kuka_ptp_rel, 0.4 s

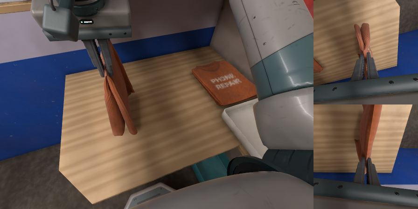R joints 112 19 -85 92 -78 96 -99, 614 -20 1184, 18 5 -98, 10 99 7, 6. L joints 118 14 -78 121 107 -99 102, 433 -2 1183, 30 3 -95, 10 99 7, 7. Torso joints 687. Base. Head -20 52. Camera 127 -25 1405, 57 -21 -79, -34 -94 0

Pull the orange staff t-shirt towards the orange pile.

R: GRIP(4.7)
L: PTP_REL {A1 0.00, A2 -0.07, A3 -0.02, A4 -0.10, A5 -0.04, A6 0.00, A7 -0.03}
L: GRIP(4.7)
SET_base({forward 0.0, left 0.1, turn_left -6.78})
